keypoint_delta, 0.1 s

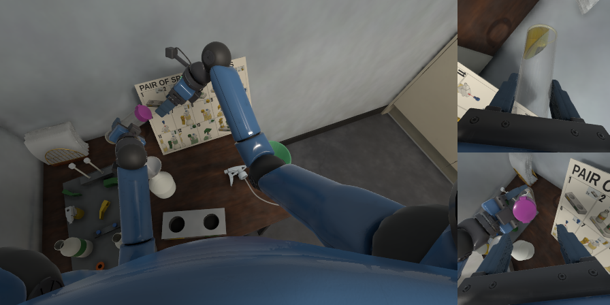R -192 529 452, -72 69 -9, 18 31 93, 74. L -358 628 436, -45 47 76, -63 -77 11, 52. Base. Camera 830, 0 88 47, 100 0 0

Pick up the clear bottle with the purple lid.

R478503493479474515499500488 L500500500506508499494493502 B500500500
